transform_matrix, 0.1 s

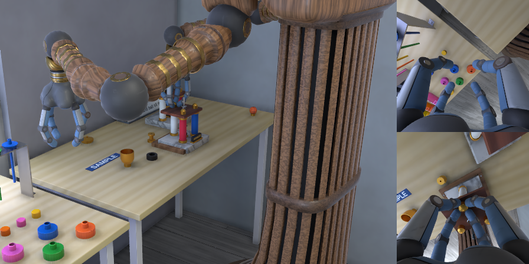R 606 -111 175, 0 0 -100, -91 -42 0, 22, tips 0 -20 178, 21 0 178, 1 21 178, -21 0 178. L 446 560 268, 0 0 -100, 0 -100 0, 69, tips 0 45 179, 44 0 179, 0 -44 179, -44 0 179. Base. Camera -777 1442 874, 58 -72 -37, -77 -63 2
right matrix: 0.419 -0.908 -0.003 0.606 -0.908 -0.419 -0.001 -0.111 0.000 0.003 -1.000 0.175; gripper: 0.022; thumb: 0.000 -0.020 0.178; index: 0.021 0.000 0.178; middle: 0.001 0.021 0.178; ring: -0.021 0.000 0.178
left matrix: 1.000 -0.004 0.000 0.446 -0.004 -1.000 0.003 0.560 0.000 -0.003 -1.000 0.268; gripper: 0.069; thumb: 0.000 0.045 0.179; index: 0.044 0.000 0.179; middle: 0.000 -0.044 0.179; ring: -0.044 0.000 0.179
base: 0.000 0.000 0.000

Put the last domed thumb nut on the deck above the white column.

right matrix: 0.538 -0.843 0.003 0.607 -0.843 -0.538 -0.002 -0.110 0.003 -0.002 -1.000 0.186; thumb: 0.000 -0.021 0.177; index: 0.021 0.000 0.177; middle: 0.001 0.021 0.177; ring: -0.021 0.000 0.177
left matrix: 1.000 -0.004 0.001 0.446 -0.004 -1.000 0.004 0.560 0.001 -0.004 -1.000 0.268; gripper: 0.070; index: 0.045 0.000 0.179; middle: 0.000 -0.045 0.179
